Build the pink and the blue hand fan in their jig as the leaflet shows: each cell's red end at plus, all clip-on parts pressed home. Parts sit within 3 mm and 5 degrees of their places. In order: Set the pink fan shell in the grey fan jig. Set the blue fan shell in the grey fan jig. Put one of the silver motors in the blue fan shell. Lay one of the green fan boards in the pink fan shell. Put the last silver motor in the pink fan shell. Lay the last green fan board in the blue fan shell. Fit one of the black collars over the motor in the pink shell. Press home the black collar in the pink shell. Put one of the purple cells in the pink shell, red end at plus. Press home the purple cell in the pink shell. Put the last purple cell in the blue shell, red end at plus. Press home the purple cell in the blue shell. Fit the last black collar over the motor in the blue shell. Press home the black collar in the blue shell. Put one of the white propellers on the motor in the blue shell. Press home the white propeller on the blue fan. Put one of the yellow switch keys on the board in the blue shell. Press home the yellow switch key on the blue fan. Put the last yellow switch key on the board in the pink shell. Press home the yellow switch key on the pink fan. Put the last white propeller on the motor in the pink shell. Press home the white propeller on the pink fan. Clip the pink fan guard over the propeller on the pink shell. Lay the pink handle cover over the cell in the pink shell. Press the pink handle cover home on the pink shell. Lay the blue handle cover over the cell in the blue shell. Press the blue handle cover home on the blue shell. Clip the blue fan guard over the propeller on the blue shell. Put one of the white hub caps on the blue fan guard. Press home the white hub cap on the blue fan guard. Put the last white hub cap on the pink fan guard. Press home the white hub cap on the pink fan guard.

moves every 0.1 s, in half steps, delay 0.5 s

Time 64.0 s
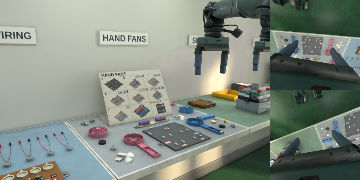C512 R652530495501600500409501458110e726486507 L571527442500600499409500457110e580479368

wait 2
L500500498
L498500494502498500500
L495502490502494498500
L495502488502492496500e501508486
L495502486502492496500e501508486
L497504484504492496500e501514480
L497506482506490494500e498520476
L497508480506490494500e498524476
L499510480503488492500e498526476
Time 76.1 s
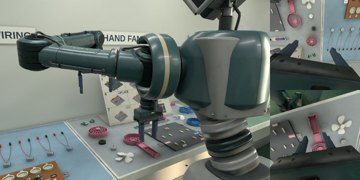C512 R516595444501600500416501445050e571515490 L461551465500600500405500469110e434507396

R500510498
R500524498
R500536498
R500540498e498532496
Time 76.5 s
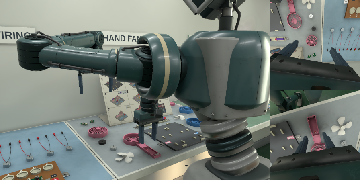C512 R516596444500600500416500445050e570516490 L461551465500600500405500469110e434507396

R502534500e502540498
R502522500e504532500
R500512500e504520500
Re502510500
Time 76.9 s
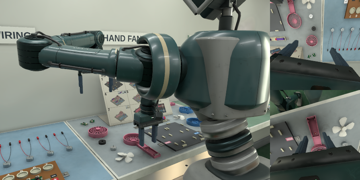C512 R516599443500600500416500445050e570517489 L461551465500600500405500469110e434507396

hold
hold
hold
R500500500500500498478
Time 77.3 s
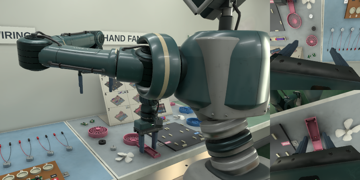C512 R516606443500600500417500445050e570524489 L461551465500600500405500469110e434507396

hold
hold
hold
hold
hold
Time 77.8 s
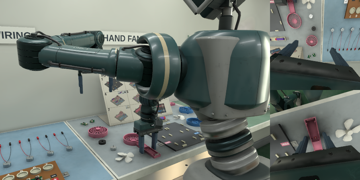C512 R516606443500600500416500445050e570526489 L461551465500600500405500469110e434507396

R500498500500498502496
R502482502
R509464507500500500500
R530458522
R555462538
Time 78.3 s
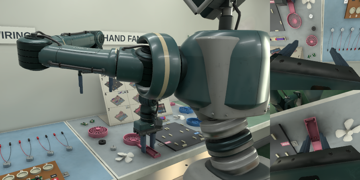C512 R516606443501600500416501445031e570526489 L461551465500600500405500469110e434507396

R570476551
R578488556500500500500
R578498556
R572504553
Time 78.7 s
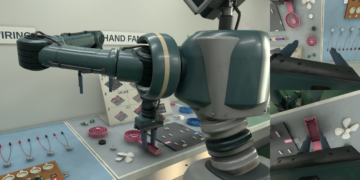C512 R517601444500600500417500444031e571523490 L461551465500600500405500469110e434507396

R559510542
R544512529
R525512518
R513512511
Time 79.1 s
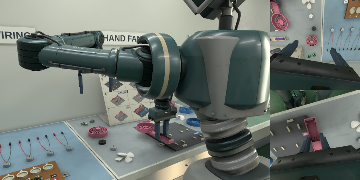C512 R533596456500600500417500445031e586518500 L461551465500600500405500469110e434507396

R504508504
R500504500
R500502500
hold
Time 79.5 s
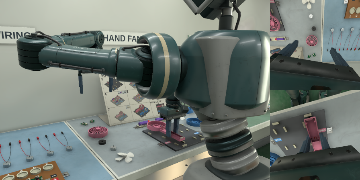C512 R544598464500600500417500445031e601516505 L461551465500600500405500469110e434507396

hold
hold
hold
R500504498506502504500
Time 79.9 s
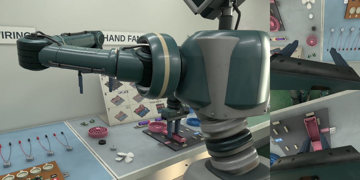C512 R545600465500600500417500444031e602517505 L461551465500600500405500469110e434507396

R500508496509502507500
R500510496506502506500
R500510498
R502508498
R502504496
R502502496498500500500
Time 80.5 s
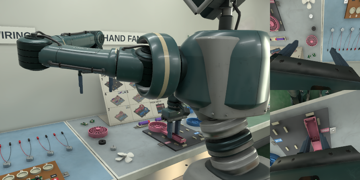C512 R545600465499600501416500445031e602517505 L461551465500600500405500469110e434507396

R502504498498500498500
R502506500494500496500
R500506500494500494500
R500504500494500496500
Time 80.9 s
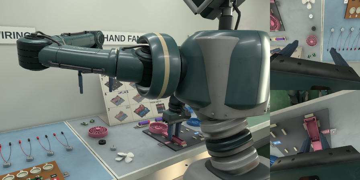C512 R545602464497600504416500446031e602518505 L461551465500600500405500469110e434507396

R500502500
R500502500
hold
R500500500500500498500
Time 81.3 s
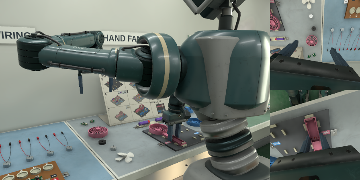C512 R545603464498600502416499446031e602519505 L461551465500600500405500469110e434507396

hold
hold
R500502500498500500519
hold
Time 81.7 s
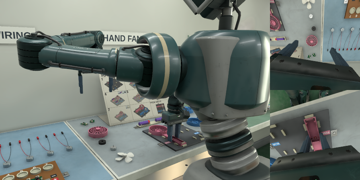C512 R545604464500600499416499446031e602520505 L461551465500600500405500469110e434507396

R500500500500500500500
hold
R500496500e498492500
R500478500e502480502
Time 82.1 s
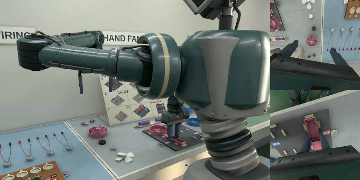C512 R545604464501600499416500446031e601520505 L461551465500600500405500469110e434507396

R506460502e510470505
R529452518 L500500500
R559456536
R580470548
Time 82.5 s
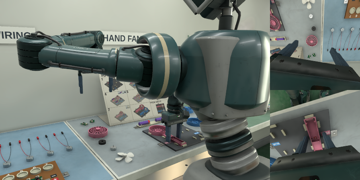C512 R545604464501600499416500446050e602520505 L461551465500600500405500469110e434507396

R592482555
R596492557
R596498557e623484479
R594500557502500500500e614488468
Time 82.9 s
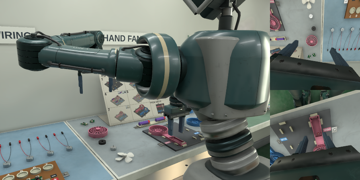C512 R550596466500600499416500446050e605514506 L461551465500600500405500469110e434507396

R594502557e613490460 Le502494502
R592504553e605498452
R586506550e589500451
R569510541
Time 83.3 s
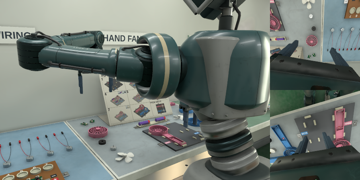C512 R569592478500600499416499446050e630509506 L461551465500600500405500469110e434507396

R553510534
R534512520
R519510511e515514489
R508508505e512518493
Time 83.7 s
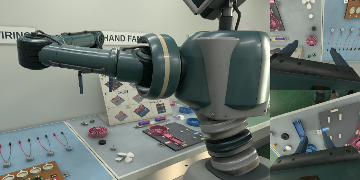C512 R589593491499600499416499446050e655507498 L461551465500600500405500469110e434506396

Re504510498
hold
hold
hold
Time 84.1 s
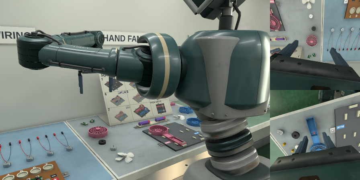C512 R598595497500600499416499446050e667508491 L461551465500600500405500469110e434506396

R500512502
R500524502500498500500
R498536502
R498540502
R500532502
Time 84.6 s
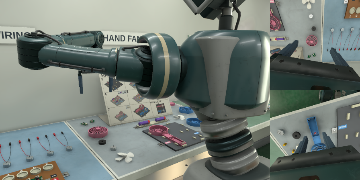C512 R599596497500600499416499446050e668511490 L461551465500600500405500469110e434506396

R502522500
R500512500
hold
R500502500
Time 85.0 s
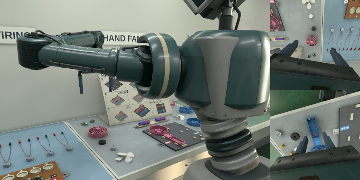C512 R599600498500600499417500445050e667512491 L461551465500600500405500469110e434506396

hold
R500500500
hold
hold
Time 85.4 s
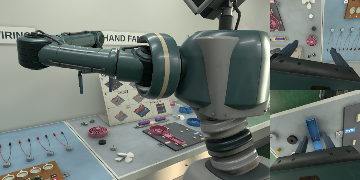C512 R599605498500600499416499445050e665515493 L461551465500600500405500469110e434506396

R500500500500500500478
hold
hold
hold
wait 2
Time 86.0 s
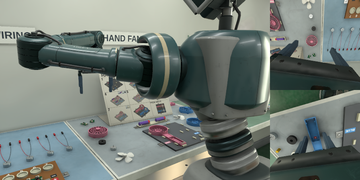C512 R599606498500600499416499445050e665515493 L461551465500600500405500469110e434506396

R500490498500500500496
R498472496
R479460489
R454460475
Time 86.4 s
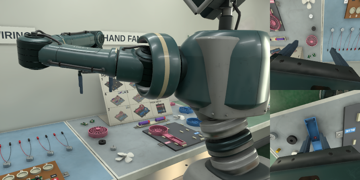C512 R599606498500600499416499445032e665515493 L461551465500600500405500469110e434506396

R431468461
R420482454
R418494452
R418502454e409508541
R429506459e416506532
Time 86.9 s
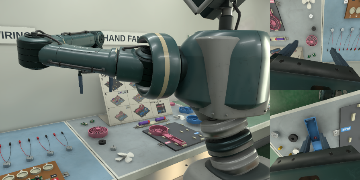C512 R597601497500600499416499445031e665513492 L461551465500600500405500469110e434506396

R443510466
R462512477
R481514487
R492510497
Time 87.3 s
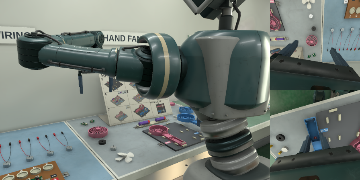C512 R582596487500600500416500445031e650513501 L461551465500600500405500469110e434506396

hold
R500502500
hold
hold
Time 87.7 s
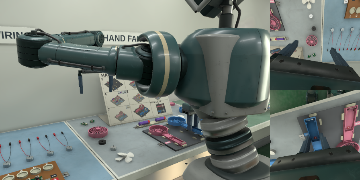C512 R570598480500600499417500445031e635515506 L461551465500600500405500469110e434505395

hold
hold
hold
R498504502506500504500
R498508502513502507500
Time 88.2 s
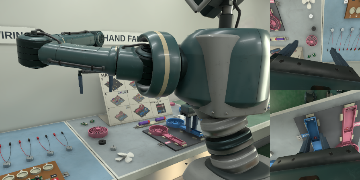C512 R569600479500600499417500445031e633516506 L461551465500600500405500469110e434505395

R498510502
R500510500
R502508498
R502504496
R502504496
R502504498496500498500
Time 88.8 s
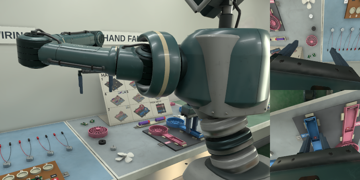C512 R568601479497600505416500446031e633517506 L461551465500600500405500469110e434505395

R500506498494500496500
R500506498494500496500
R500504500494500496500
R502504500
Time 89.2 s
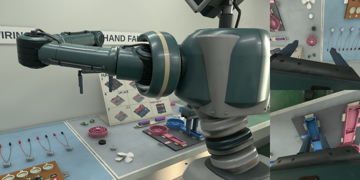C512 R568602479497600505416500446031e633518506 L461551465500600500405500469110e434505395

hold
hold
hold
R500502500500500500510
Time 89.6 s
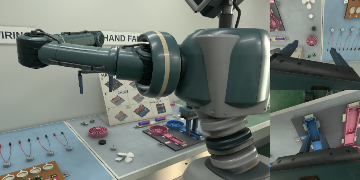C512 R568603479499600501416500446031e633519506 L461551465500600500405500469110e434505395

R500502500500500500509
hold
hold
R500488500
R500468500
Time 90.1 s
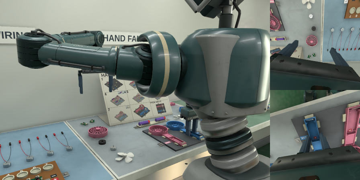C512 R568604479500600499416499446032e633519506 L461551465500600500405500469110e434505395

R517454507500508500500
R544450519500522500500
R570458531500538500500
R587472538500550500500
